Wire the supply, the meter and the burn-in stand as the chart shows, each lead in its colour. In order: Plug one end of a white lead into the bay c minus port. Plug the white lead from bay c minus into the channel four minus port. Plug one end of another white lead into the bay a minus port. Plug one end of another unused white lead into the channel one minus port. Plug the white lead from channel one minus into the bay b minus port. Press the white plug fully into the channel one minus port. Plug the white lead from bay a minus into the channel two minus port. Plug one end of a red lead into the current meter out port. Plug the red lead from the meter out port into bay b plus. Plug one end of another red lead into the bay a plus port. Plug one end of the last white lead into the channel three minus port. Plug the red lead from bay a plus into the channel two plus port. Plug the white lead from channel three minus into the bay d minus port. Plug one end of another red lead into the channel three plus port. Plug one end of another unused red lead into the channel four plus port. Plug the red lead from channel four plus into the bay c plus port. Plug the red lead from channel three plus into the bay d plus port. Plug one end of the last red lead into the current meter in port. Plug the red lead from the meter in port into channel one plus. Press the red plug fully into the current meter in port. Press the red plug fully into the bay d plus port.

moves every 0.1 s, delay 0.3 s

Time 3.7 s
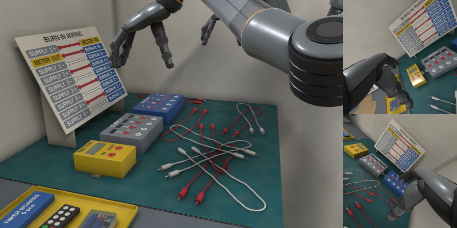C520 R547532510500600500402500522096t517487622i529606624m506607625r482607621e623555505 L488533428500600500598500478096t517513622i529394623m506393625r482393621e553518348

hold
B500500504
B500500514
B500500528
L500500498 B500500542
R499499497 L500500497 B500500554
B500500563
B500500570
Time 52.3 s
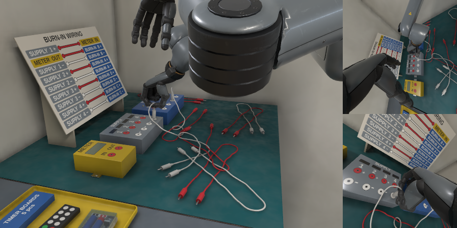C520 R491585490496600502415495552000t518541605i524552606m506544571r487540564e575508537 L495523434484598486538493408096t517513622i529394623m506393625r482393621e520511337

R501511502t501497503i500502503m500500497r500500497
R501514502t500495504i500504504m500500497r500501498
R501517502m500500501r500501501
R502518502m500500504r500500503
R499512502i500503502m500500505r500499504
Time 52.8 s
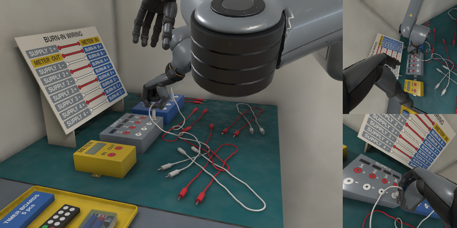C520 R491586490495600502415494552000t517542604i524551605m506544567r487541559e575509537 L496523434484598486538493408096t517513622i529394623m506393625r482393621e520511337

R501512502i501506504m500500506r500499505
R500501501500500500500t501499500i501508506r500500505
Ri501509507r500500503
R498501502i501508506
Ri501507504
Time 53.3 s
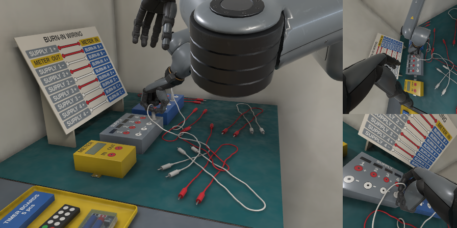C520 R491589490495600502415494552000t517537608i525553606m506544574r487540566e575510536 L495523434484598486538493408096t517513622i529394623m506393625r482393621e520511337

hold
Rt500499500i501507504
R500502501t500494500i501512503
R500500501t500493500i501513503
R500499500i501509501
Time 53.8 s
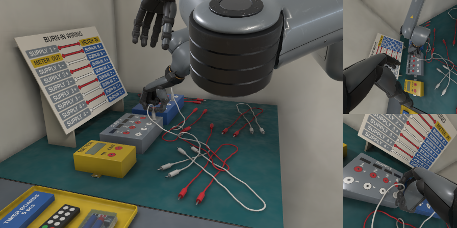C520 R491588490495600502415494552000t518536607i525557609m506544575r487540567e575509537 L495523434484598486538493408096t517513622i529394623m506393625r482393621e520511337

R500496500i500498498
R501494501i500494497
R502490503
R502485505
R502480507i500499500
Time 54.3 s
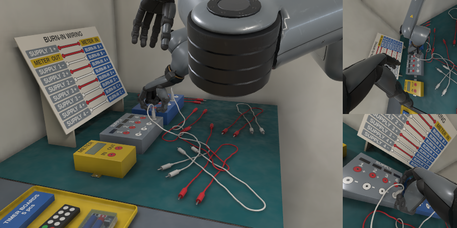C520 R491587491495600502415495552009t517529607i526566610m506544575r487540567e575509537 L495523434484598486538493408096t517513622i529394623m506393625r482393621e520511337

R503476506
R503474505
R502478502
R500484501
R500491501
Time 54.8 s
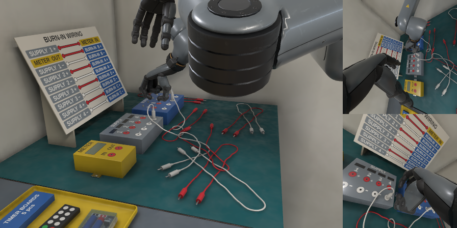C520 R492576494495600502415494552007t517529607i525563609m506544575r487540567e578502540 L495523434484598486538493408096t517513622i529394623m506393625r482393621e520511337

hold
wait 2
R500501499499500500500
R500502496497502500500
R502505491493504500500
R503508486489507500500e498505498
